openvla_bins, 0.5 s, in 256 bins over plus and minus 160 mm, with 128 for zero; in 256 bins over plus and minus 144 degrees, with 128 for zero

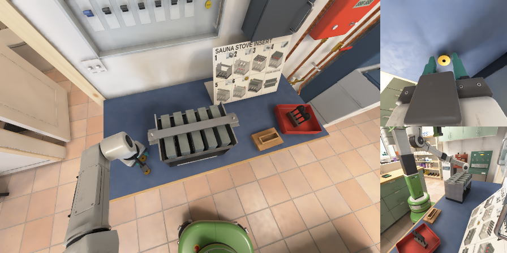R -233 155 619, 0 41 91, 54 -77 35, 42. Camera 650, 0 -41 -91

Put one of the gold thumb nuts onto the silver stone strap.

128 130 133 128 128 128 53
